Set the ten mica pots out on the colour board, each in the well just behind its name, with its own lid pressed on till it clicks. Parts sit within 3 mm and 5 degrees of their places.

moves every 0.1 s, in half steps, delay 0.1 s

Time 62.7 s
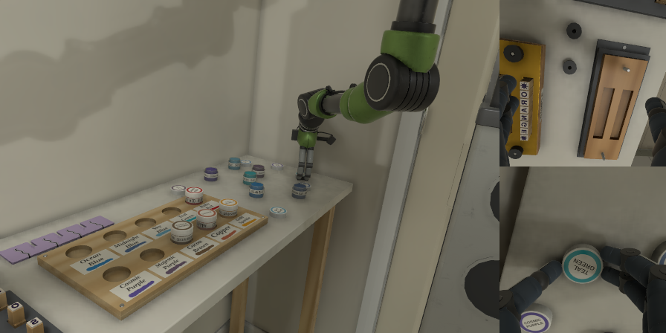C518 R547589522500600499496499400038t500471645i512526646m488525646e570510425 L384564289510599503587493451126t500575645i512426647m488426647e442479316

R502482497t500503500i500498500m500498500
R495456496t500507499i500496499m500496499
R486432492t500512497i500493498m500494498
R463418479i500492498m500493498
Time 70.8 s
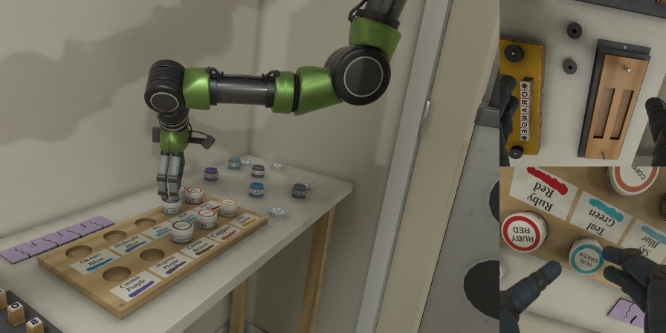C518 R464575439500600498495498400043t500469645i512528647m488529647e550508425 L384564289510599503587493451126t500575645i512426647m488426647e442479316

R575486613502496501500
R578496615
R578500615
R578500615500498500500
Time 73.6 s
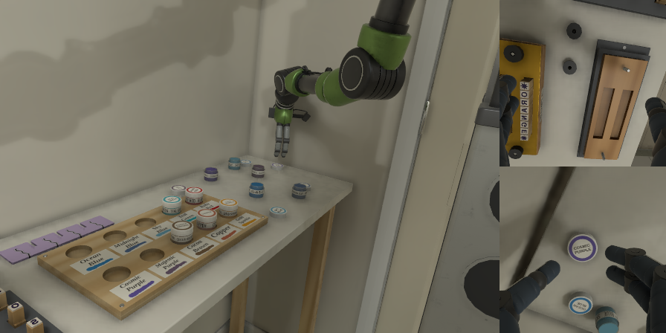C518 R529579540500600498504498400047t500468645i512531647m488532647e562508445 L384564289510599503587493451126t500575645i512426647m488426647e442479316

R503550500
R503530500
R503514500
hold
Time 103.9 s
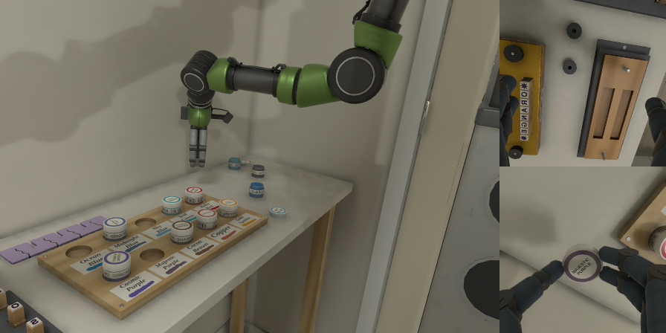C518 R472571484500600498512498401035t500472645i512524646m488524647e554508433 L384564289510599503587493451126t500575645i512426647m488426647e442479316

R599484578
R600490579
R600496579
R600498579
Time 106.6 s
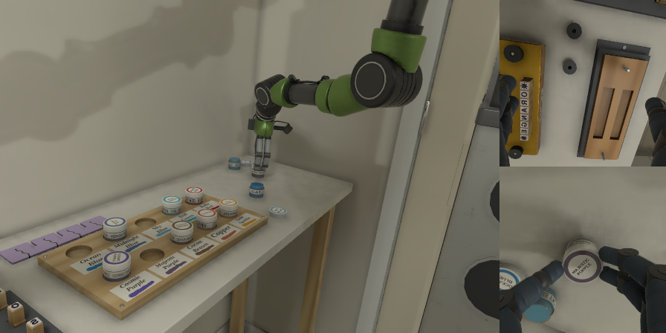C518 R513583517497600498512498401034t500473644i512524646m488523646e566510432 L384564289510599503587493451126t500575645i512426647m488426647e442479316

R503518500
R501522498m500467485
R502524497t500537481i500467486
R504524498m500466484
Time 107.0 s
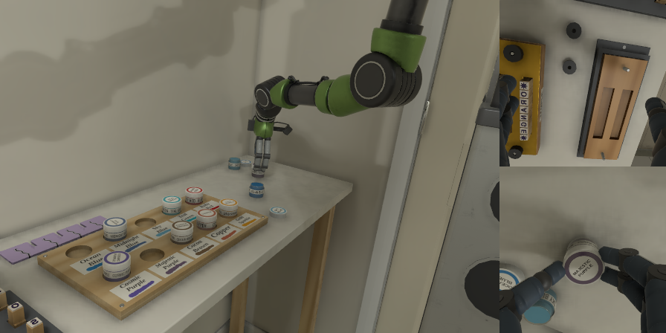C518 R512584517497600499512499401032t500475643i512524646m488523646e565510432 L385564289510599503587493451126t500575645i512426647m488426647e442479316

Rt500537480m500467486
hold
hold
R502510497t500533485i500471489m500471489
R504496495t500529488i500475491m500475491
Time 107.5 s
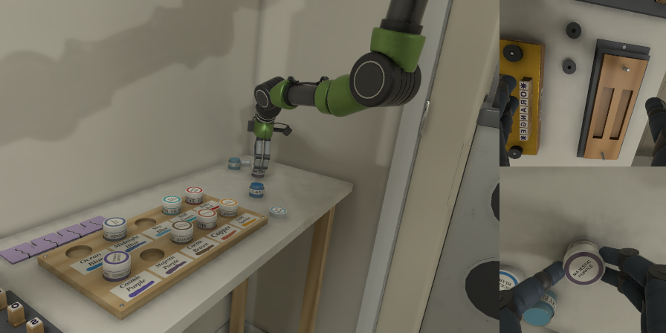C518 R512584517497600498512499401031t500475643i512524646m488523646e565510433 L385564289510599503587493451126t500575645i512426647m488426647e442479316

R502474494t500526490i500477492m500477492
R498450486t500524491i500479493m500479492
R486428459t500523492i500480493m500480493
R474422425t500522493i500481494
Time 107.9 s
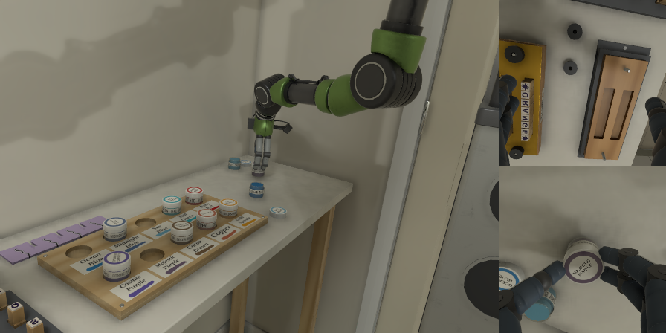C518 R512581517497600498512498401032t500474643i512524646m488524646e566510431 L384564289510599503587493451126t500575645i512426647m488426647e442479316

R462436395t500521493i500482494m500481494
R456456380t500521493i500483495m500482494
R450476374498498499500t500519494i500484495m500483495
R450490371
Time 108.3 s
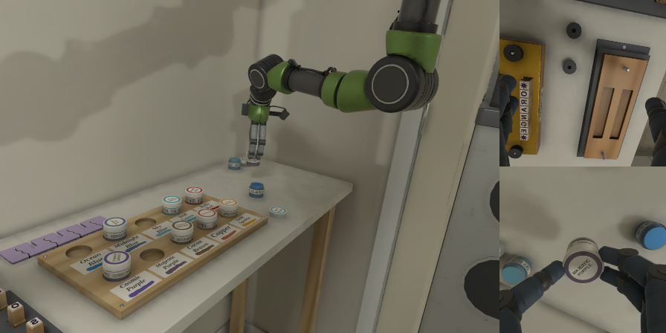C518 R506570501497600499512499401033t500474644i512524646m488523646e572510424 L385564289510599503587493451126t500575645i512426647m488426647e442479316

R449496370
R450500368t500520494
R450500368500500500500
R450502368
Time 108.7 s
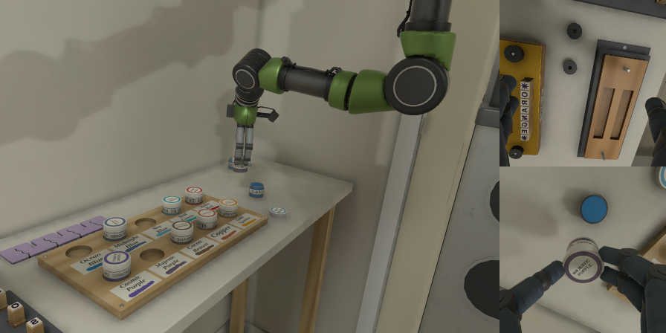C518 R497568479498600499513499401033t500474644i512524646m488523646e578510422 L384564289510599503587493451126t500575645i512426647m488426647e442479316

R450500368
R447500369
R448500367
R448502367
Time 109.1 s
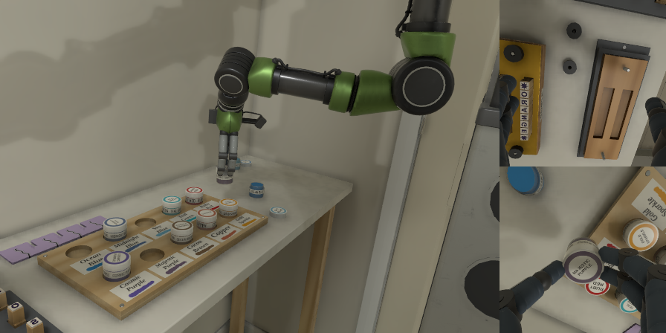C518 R489568456498600500513500401033t500474644i512524646m488524647e577510425 L384564289510599503587493451126t500575645i512426647m488426647e442479316

R448500367498500499500
R448500367
R448500367497500498500
R448500367
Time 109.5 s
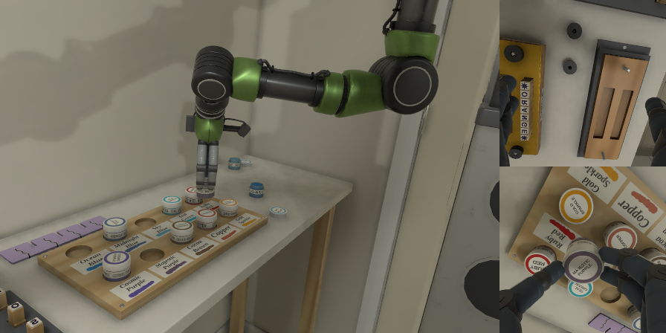C518 R480568433499600500513500401033t500474644i512524646m488524647e569510426 L384564289510599503587493451126t500575645i512426647m488426647e442479316

R448500367
R450500368
R450510371498500499500
R454522379
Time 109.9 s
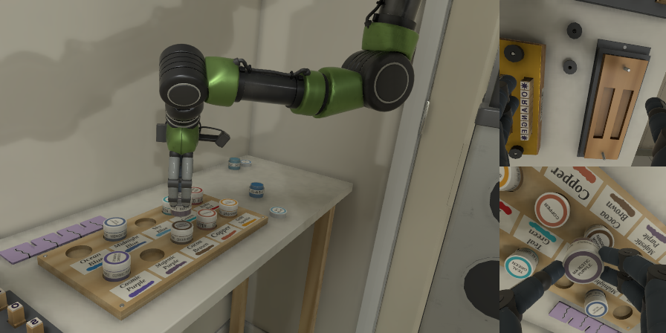C518 R471569410499600499513499401033t500474644i512524646m488524647e555509421 L384564289510599503587493451126t500575645i512426647m488426647e442479316

R465536410
R481544445
R494534478
hold
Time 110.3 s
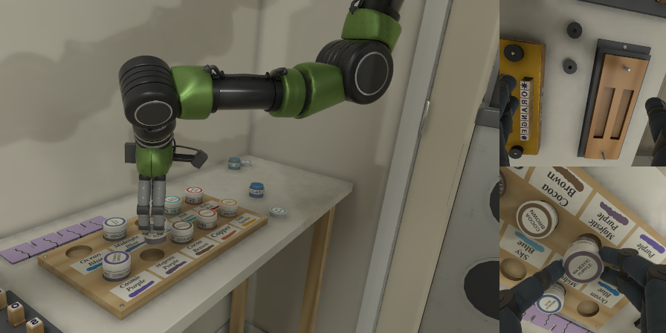C518 R464574393500600499513499401033t500474644i512524646m488524647e544506413 L384564289510599503587493451126t500575645i512426647m488426647e442479316

R503504500
hold
hold
hold
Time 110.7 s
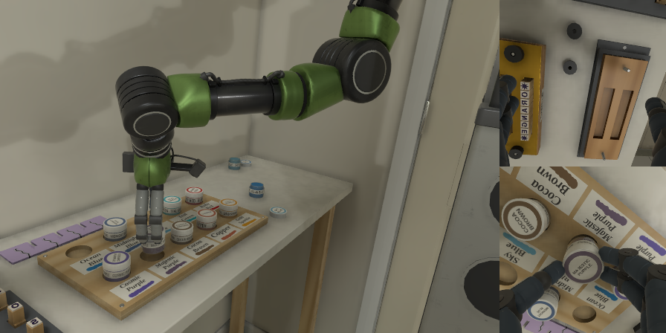C518 R464577392500600499513499401033t500474644i512524646m488524647e543505413 L384564289510599503587493451126t500575645i512426647m488426647e443479316

R503508500501500506500
R503516500501500511500
R504528501
R503530500
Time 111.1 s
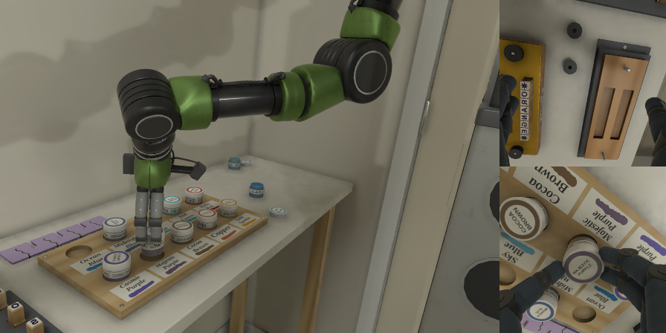C518 R464577392499600499513499401033t500474644i512524646m488524647e544505413 L384564289510599503587493451126t500575645i512426647m488426647e442479316

R502522501500500503500
hold
hold
hold
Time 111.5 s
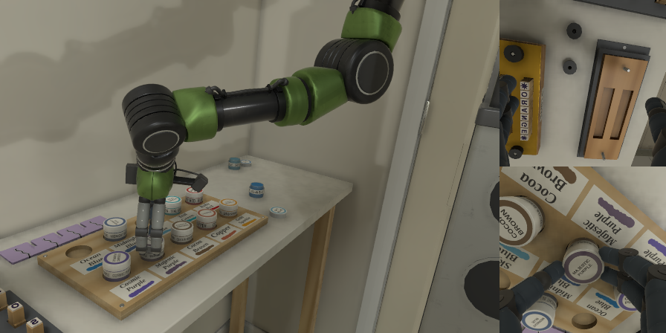C518 R464582392495600499513500401033t500474644i512524646m488524646e544505413 L384564289510599503587493451126t500575645i512426647m488426647e442479316

Rt500510497i500492498m500491498
R502500501t500501500i500499500m500499500
R502498501t500499500i500501500m500501500
R503492502t500497500i500503500m500503500
R505472504t500497500i500504500m500504500
R511450509t500497500
R536444532i500504500m500505500
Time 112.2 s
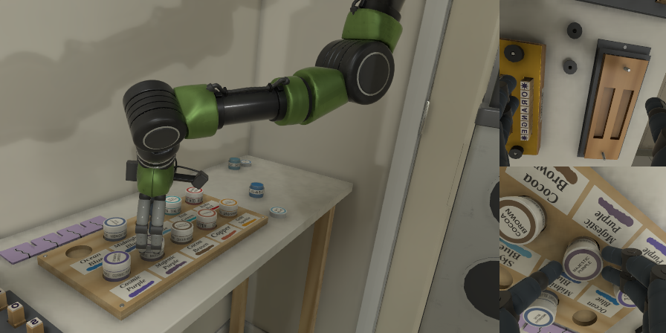C518 R464579392495600499513500401041t500470644i512528646m488527647e545506413 L384564289510599503587493451126t500575645i512426647m488426647e442479316

R563452559500500497500t500499501
R586472581t500499501
R595486590500500497500
R599496594500500497500
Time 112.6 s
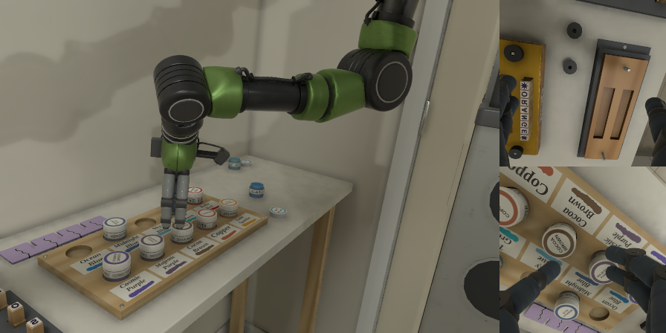C518 R474572402496600499513500401046t500468645i512531646m488531647e555509419 L384564289510599503587493451126t500575645i512426647m488426647e442479316

R599500594
R598500593500500497500
R598500593
R598500593
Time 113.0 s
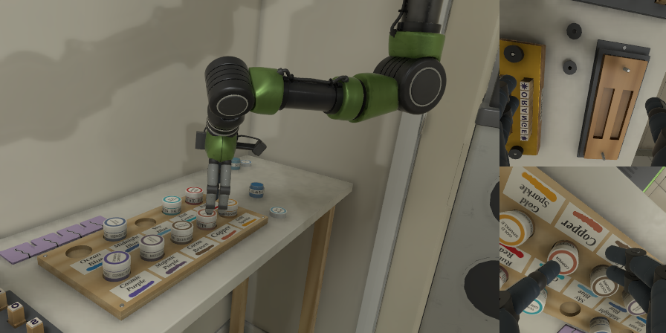C518 R490572419497600498513499401046t500468645i512531646m488531647e574510427 L384564289510599503587493451126t500575645i512426647m488426647e442479316

R598500593501500498500
R598500593501500496500
R598500593
R597500594
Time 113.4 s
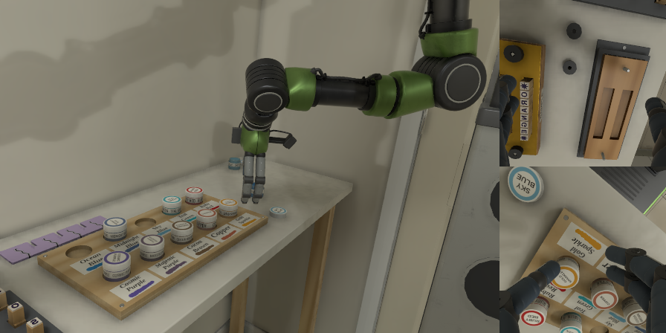C518 R506572435499600498513498401046t500468645i512531646m488531647e593507429 L385564289510599503587493451126t500575645i512426647m488426647e442479316

R595502590501500498500t500499500
R576510571
R555520550
R529518527
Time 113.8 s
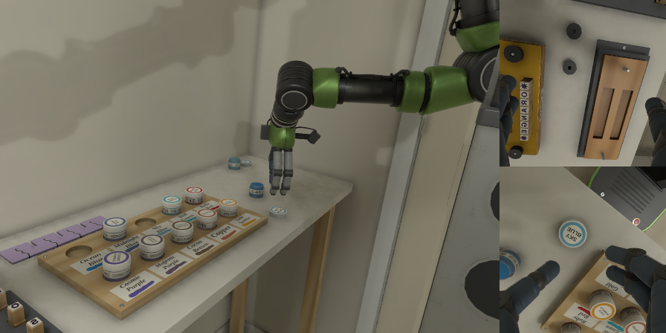C518 R521573449500600498513498401047t500467645i512531646m488531647e607502421 L385564289510599503587493451126t500575645i512426647m488426647e442479316

R513512513
hold
hold
hold
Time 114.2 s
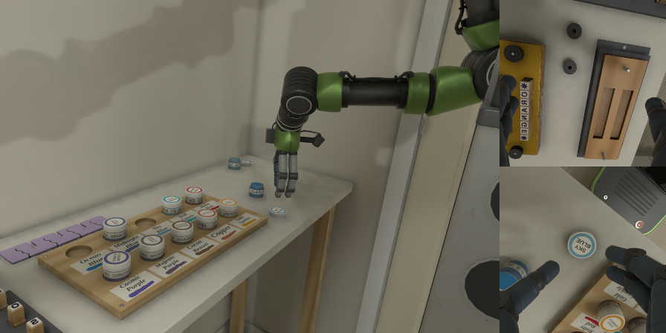C518 R523575451500600498513498401047t500467645i512531646m488531647e609501418 L384564289510599503587493451126t500575645i512426647m488426647e442479316

R504530501
R506558499
R506574499
R503568500
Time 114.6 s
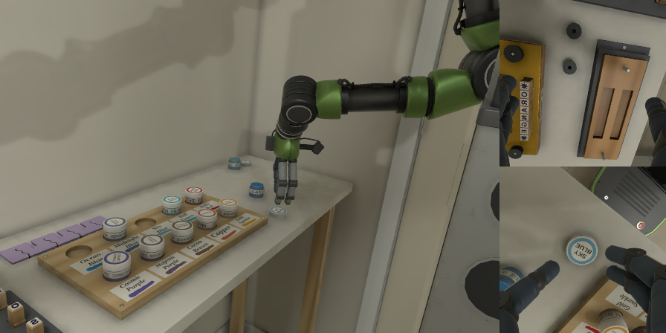C518 R524581451500600498513498401047t500467645i512531646m488531647e608502418 L385564289510599503587493451126t500575645i512426647m488426647e442479316

R502550501500500500500
R502532501
hold
hold
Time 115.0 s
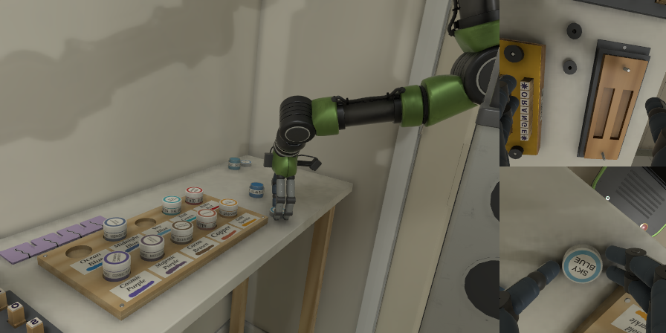C518 R524589451501600498513498401047t500467645i512531646m488531647e605503419 L384564289510599503587493451126t500575645i512426647m488426647e442479316

R503502500
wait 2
Rt500504500i500495500m500495499
R503504500
Rm500495500
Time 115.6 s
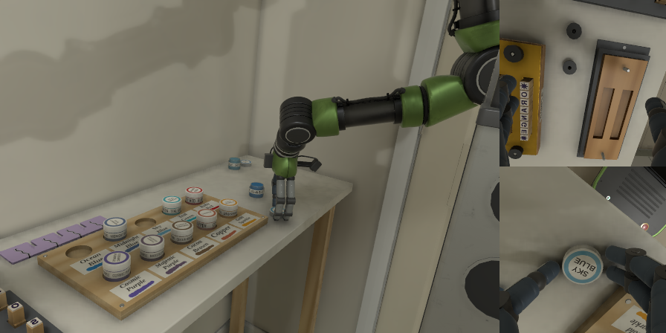C518 R524589451500600499513499401046t500467645i512531646m488531647e605503419 L384564289510599503587493451126t500575645i512426647m488426647e442479316

R503502500t500504500i500495500m500496500
Ri500496500m500496500
R503498500t500504500i500496500m500496500
R503492500t500499500i500495500m500496500
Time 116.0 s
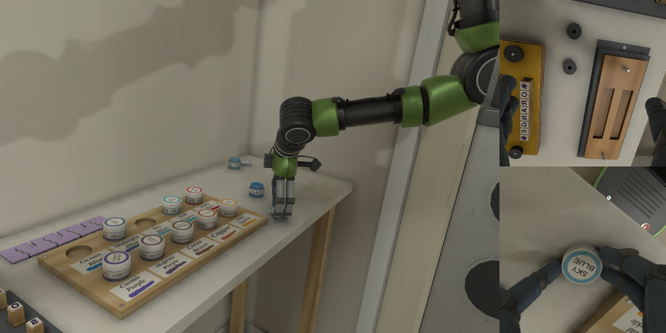C518 R524589452500600499513499401038t500470645i512524646m488525646e605503419 L384564289510599503587493451126t500575645i512426647m488426647e442479316

R503480500t500501500i500499500m500499500
R498454509t500505499i500497499m500497499
R494430521t500511497i500495498m500495498
R485416549t500512497i500493498m500493498
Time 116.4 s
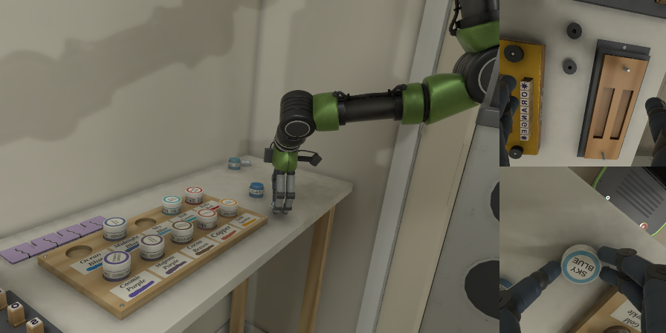C518 R523585452500600498513498401036t500470645i512523647m488524646e606503418 L384564289510599503587493451126t500575645i512426647m488426647e442479316

R476418575i500492498m500492498
R466432600
R462448615
R459464622
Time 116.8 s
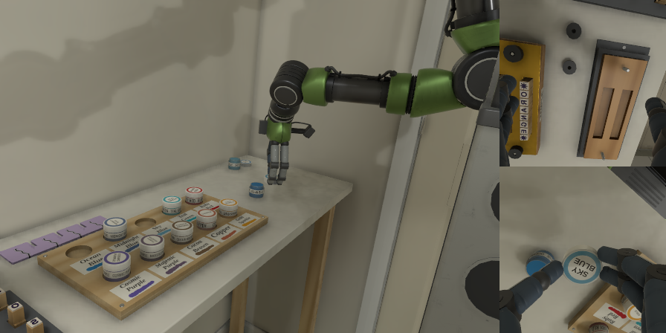C518 R519573462500600498513498401034t500472645i512523646m488524646e600504413 L385564289510599503587493451126t500575645i512426647m488426647e442479316

R458476627
R457486628
R457492628
R458496627
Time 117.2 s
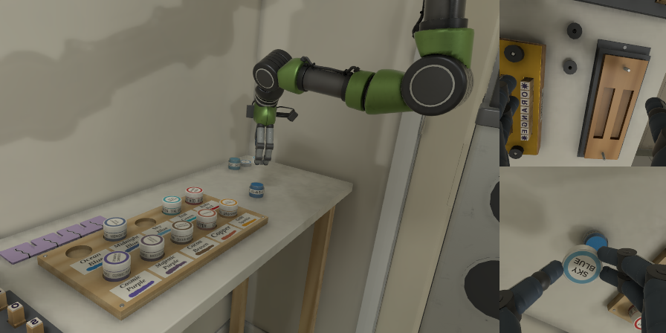C518 R511568484500600498513498401034t500472645i512523646m488524646e583509416 L384564289510599503587493451126t500575645i512426647m488426647e442479316

R458496627
R457498628
R457498628
R457500628
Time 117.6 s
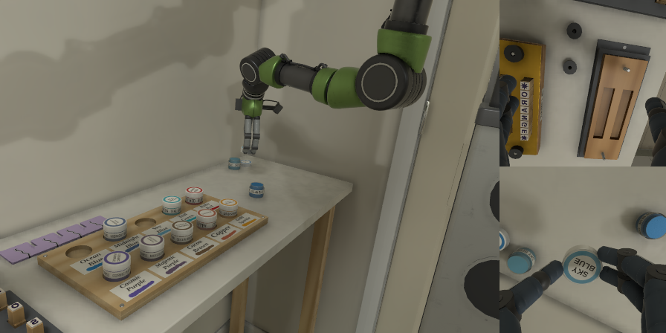C518 R503567506500600498513498401034t500472645i512523646m488524646e567510429 L384564289510599503587493451126t500575645i512426647m488426647e442479316

R459500622
R467510598
R479518567
R490516536
